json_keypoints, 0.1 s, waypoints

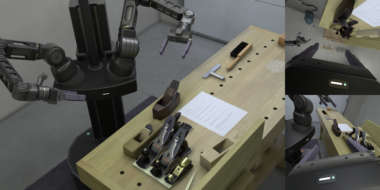R 419 -36 215, -28 86 -43, 79 46 41, 110. L 187 426 246, 86 -43 -27, 45 89 0, 107. Camera 1860 284 1349, -78 -1 -63, 5 100 -8
{"right": {"points": [452.7, -139.2, 267.2, 367.9, -66.5, 188.7, 470.1, -6.2, 241.8]}, "left": {"points": [83.8, 477.8, 278.1, 215.5, 482.8, 246.2, 158.9, 369.5, 245.9]}}

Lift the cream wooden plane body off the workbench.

{"right": {"points": [453.0, -139.3, 267.0, 368.2, -66.7, 188.6, 470.4, -6.4, 241.6]}, "left": {"points": [127.7, 495.8, 286.5, 256.1, 496.1, 248.9, 200.4, 392.3, 243.1]}}
